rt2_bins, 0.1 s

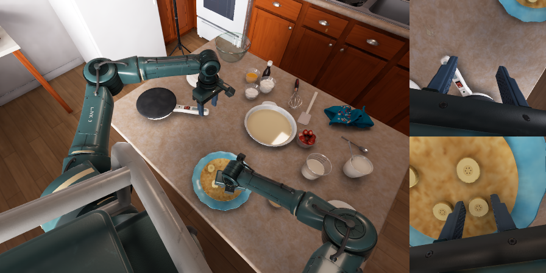R 389 40 24, 11 6 -99, 48 -88 0, 40. L 521 273 205, -1 0 -100, -100 6 1, 60. Base. Camera 135 -59 811, 39 35 -85, 67 -75 0

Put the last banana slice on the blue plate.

0 128 128 128 128 128 128 163 128 128 128 128 128 128 115 128 128 128
